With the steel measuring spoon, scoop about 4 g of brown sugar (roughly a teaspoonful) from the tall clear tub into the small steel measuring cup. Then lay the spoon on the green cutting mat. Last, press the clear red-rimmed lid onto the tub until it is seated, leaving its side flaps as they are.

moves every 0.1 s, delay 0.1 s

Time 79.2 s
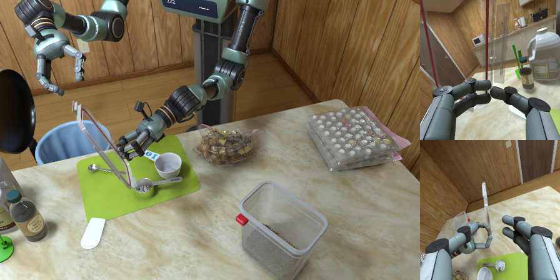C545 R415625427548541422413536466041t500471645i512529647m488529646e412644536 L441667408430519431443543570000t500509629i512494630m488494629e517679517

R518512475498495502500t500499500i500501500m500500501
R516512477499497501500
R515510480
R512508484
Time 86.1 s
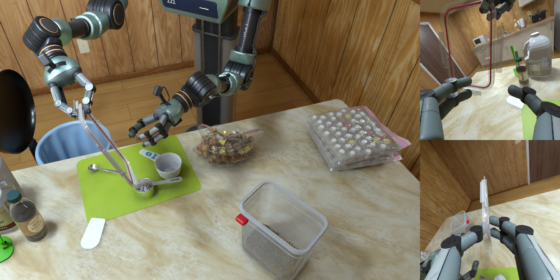C545 R426633411552541425415534459000t500491644i512505646m488506646e416630530 L455662421430519431443543570059t500538637i512462639m488462639e528686525

hold
hold
Lt500501501
L500498502
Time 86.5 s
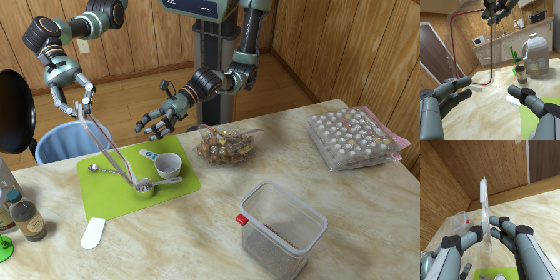C545 R426633411552541425415534459000t500491644i512505646m488506646e415630530 L457661422430520432443543570059t500538637i512462639m488462639e529686526

Lt500503502i500498501m500499501
Ri500482491m500485493 Lt500511506i500490505m500490505
Lt500523508i500480508m500480508
Lt500530506i500474507m500473507
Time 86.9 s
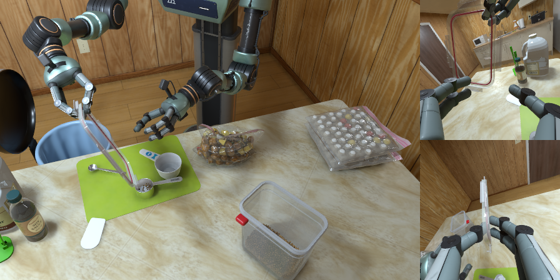C545 R426633411552541425415534459000t500491644i512505646m488506646e415630530 L457661423430519431443543570071t500545641i512456642m488457642e529687526

Lt500525503i500477504m500477504
hold
Lt500506499i500491499m500491499
Lt500503499i500495499
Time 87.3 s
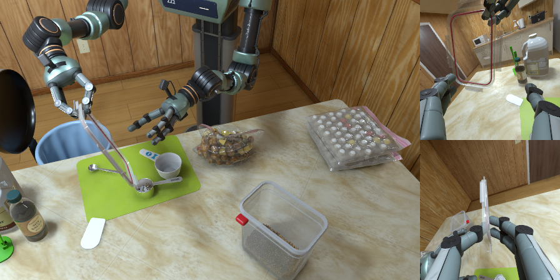C545 R426633411552541425415534459000t500491644i512505646m488506646e416630530 L457661422430519432443543570126t500574646i512430647m488430647e529687526

Lt500501499
R500499503499500501500 L501498502t500492500i500509500m500508500
R500500503498498503500 L502497503499501498500t500487500i500512500m500512500
R501501504495496507500 L504493506497502495500t500487500i500512500m500512500
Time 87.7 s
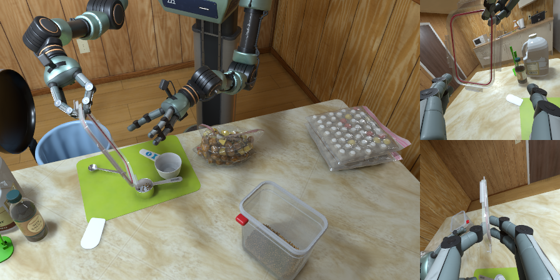C545 R426633411552541425415533459000t500491644i512505646m488506646e416630530 L457660423430519432443543570123t500571646i512431647m488431647e529687526

R501501505492493511500 L506489509495503492500t500491500i500511500m500510500
R501504507490490515500 L509485512494504490500t500494500i500511500m500511500
R501504507488488518500 L510484513493504488500t500495500i500511500m500511500
R501506507488487520500 L511482514493505487500t500494500i500511500m500511500
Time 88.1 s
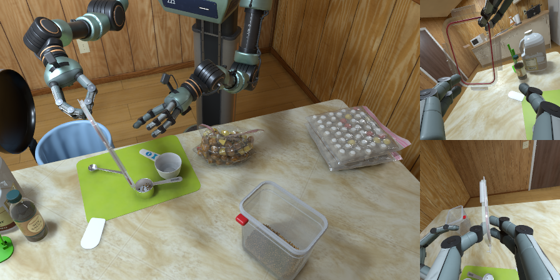C545 R426635413553542426416512446000t500491644i512505646m488506646e416632530 L460656426429523433453554569096t500559646i512446647m488445647e532686524

R501505507488487520500 L511482514493505487500t500493500i500511500m500511500
R501505507487487520500 L510483513493505488500t500492500i500511500m500511500
R501505508486486520500 L509485512493504489500t500492500i500512500m500511500
R501505508486486521500 L507487510495503491500t500492500i500512500m500511500
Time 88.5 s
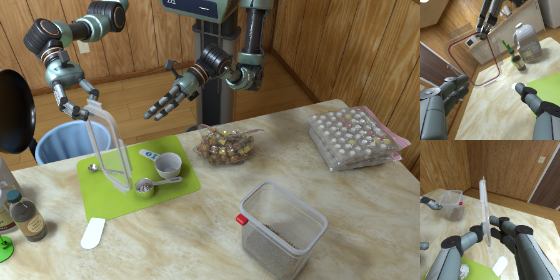C545 R427637415554544429429479433000t500491644i512505646m488506646e416634531 L464650431429529435468568566076t500551646i512458647m488457647e535685521

R501505507487486520500 L505490508497502494500t500491500i500511500m500512500
R501505507487486520500 L502494505498502497500t500491500i500505500m500505500
R501505507487485520500 Lt500491500i500505500m500505500
R501505507487486520500 Lt500488500m500503500
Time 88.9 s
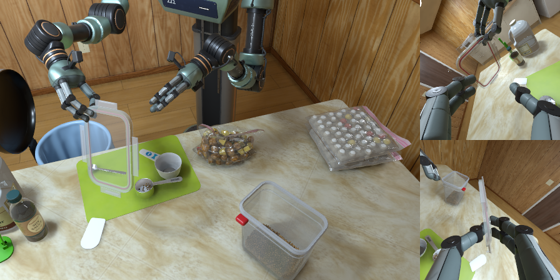C545 R427640417555547431455448428000t500491644i512505646m488506646e416635531 L466647434430532436476573563056t500541646i512469647m488468647e536684519

R501505507487486520500 L500499501t500498499i500504499m500504499
R501506507487486520500 Lt500491498i500508498m500510498
R501505507487486519500 Lt500499500i500501500m500501500
R500505506488486518500 Lt500491499i500504499m500505499
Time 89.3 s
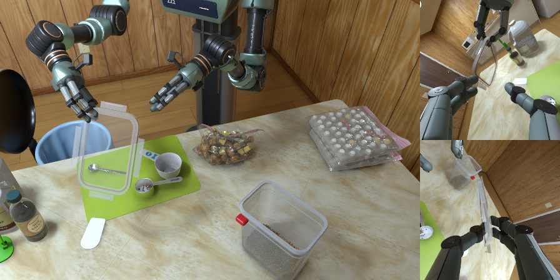C545 R427643419555550434487426433000t500492644i512505646m488506646e416637532 L466647434430532436476573563041t500533645i512474646m488474646e536684519

R500503505489487517500 Lt500499501i500496501m500496501
R500502505491490514500
R501501505494494509500
R500500503496497505500
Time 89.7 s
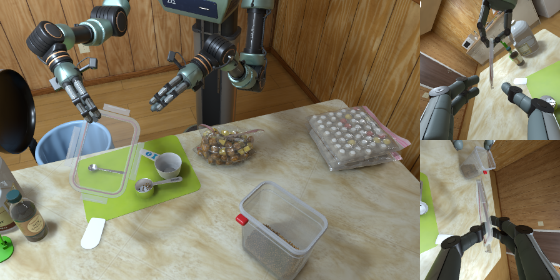C545 R427645421554553435515418445000t500492644i512505646m488506646e417638532 L466647434430532436476573563040t500530646i512472647m488472647e536684519

R500500502
hold
hold
R500498502
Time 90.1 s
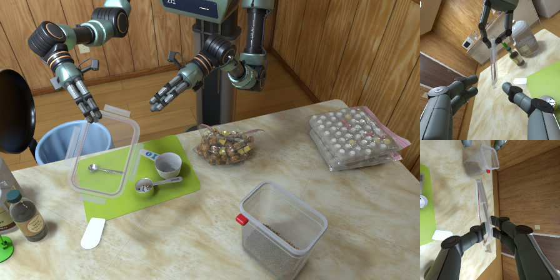C545 R427646421554553435518417447000t500492644i512505646m488506646e417639532 L466647434430532436476573563042t500530646i512471647m488471647e536684519

hold
hold
Rt500519490i500481490 L500498502
hold
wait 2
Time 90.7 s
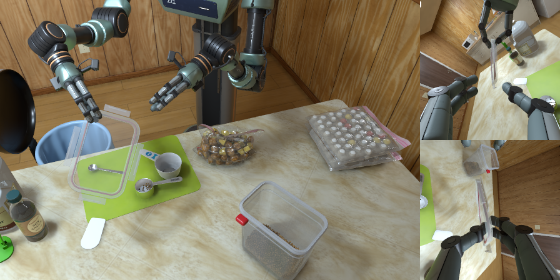C545 R427645421554553435518417447000t500492644i512505646m488506646e417639532 L466647434430532436476573563042t500530646i512471647m488471647e536684519

L496501499500499500500t500499500i500501500m500501500
L492504497501499501500
L485509492502498503500
L480512488502498504500
L477512486502498504500
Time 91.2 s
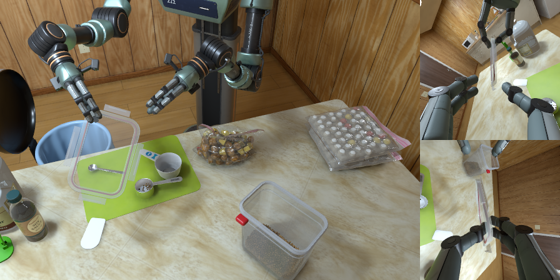C545 R427645421554553435518417447000t500492644i512505646m488506646e417639532 L461650431430531436472571564040t500529646i512472647m488472647e529685521

L479510486
L482508487501500501500
L486505488
L491503492
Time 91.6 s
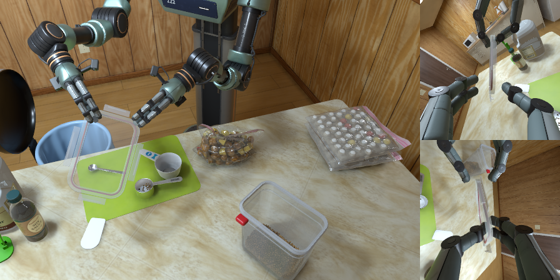C545 R427645421554553435518417447000t500492644i512505646m488506646e417639532 L453654425430530436470569566040t500529646i512472647m488472647e521683520

L495501496
hold
hold
L500499501t500495500i500504500m500505500
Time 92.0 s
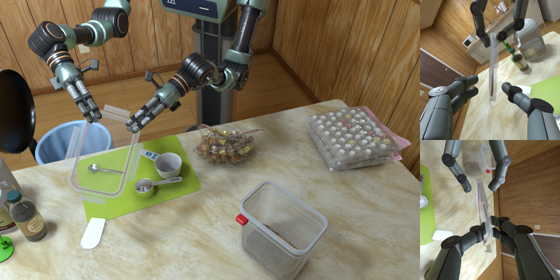C545 R427645421554553435518417447000t500492644i512505646m488506646e417639532 L451655423430530435470569565040t500529646i512472647m488472647e520682520

L500499501i500505500
Lt500495500i500505500m500505500
Lt500495500i500505500m500505500
Lt500495500i500505500m500505500
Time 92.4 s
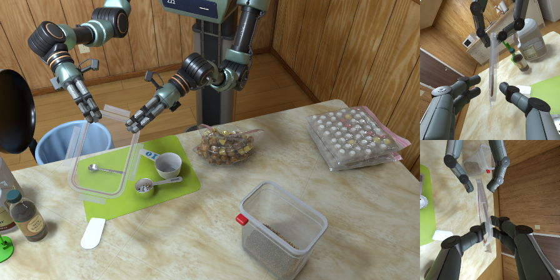C545 R427645421554553435518417447000t500492644i512505646m488506646e417639532 L451655422430530435470569565029t500524646i512477647m488477647e520682520

Lt500495500i500505500m500505500
Lt500495500i500505500m500506500
Lt500495500i500505500m500505500
Lt500495500i500505500m500506500
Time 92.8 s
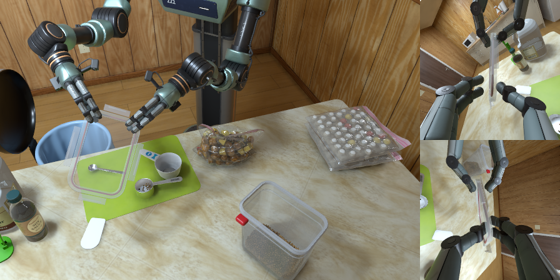C545 R427645421554553435518417447000t500492644i512505646m488506646e417639532 L451655422430530435470569565018t500518646i512483647m488483647e520682520

Lt500495500i500505500m500506500
Lt500495500i500505500m500506500
Lt500495500i500505500m500506500
Lt500495500i500505500m500506500
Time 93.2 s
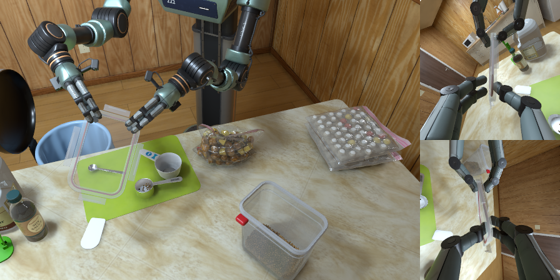C545 R427645421554553435518417447000t500492644i512505646m488506646e417639532 L451655422430530435470569565006t500512646i512488647m488490647e520682520

Lt500495500i500505500m500506500
Lt500495500i500505500
Ri500480489 Lt500498499i500501500m500502499
Lt500490495i500506497m500508496
